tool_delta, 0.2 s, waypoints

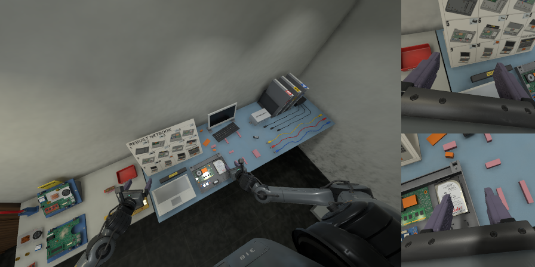R 198 870 218, -21 75 63, 95 0 31, 57. L -315 734 97, -3 63 78, 100 0 4, 94. Base. Camera 967, 0 89 46, 100 0 0

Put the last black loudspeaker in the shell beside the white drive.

R523555514494500507500 L500500500 B500500500
